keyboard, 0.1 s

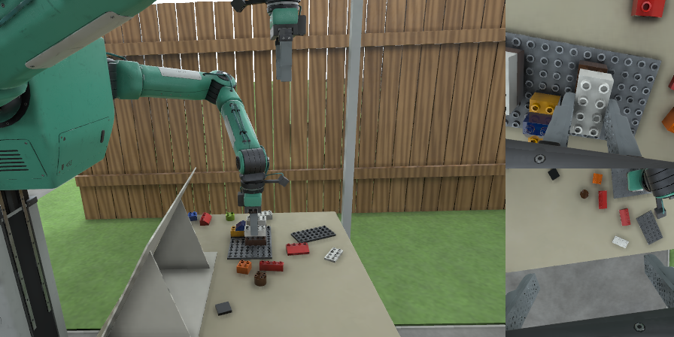R 64 18 738, 0 100 0, 0 0 100, 110. L -11 463 913, 0 100 -1, -3 -1 -100, 31. Base. Camera 521, -1 29 96, 100 4 0

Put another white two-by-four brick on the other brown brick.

L> x31
